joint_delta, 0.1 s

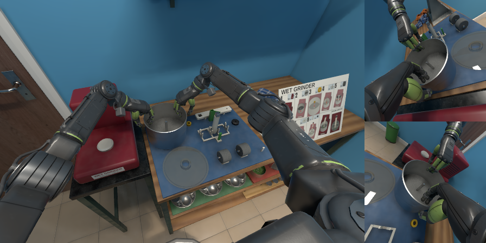R joints 70 32 -60 47 99 -78 -70, 608 -235 133, -1 0 -100, 22 97 0, 24, tips 15 27 124, 23 66 125, 6 66 125, -10 40 66, -21 39 60. L joints 69 -1 -49 39 74 -72 -51, 611 -43 133, -1 0 -100, -20 98 0, 23, tips 15 -28 124, 23 -67 125, 7 -65 125, -10 -40 66, -21 -39 59. Torso joints 416. Base. Head -21 45. Camera 101 -31 627, 66 -25 -71, -35 -94 0

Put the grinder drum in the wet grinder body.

R498499500497499501497493t500505500i500496500m500495500r500500500l500500500 L498499500498499502498493t500495500i500504500m500505500r500500500l500500500 B500500500 E501500
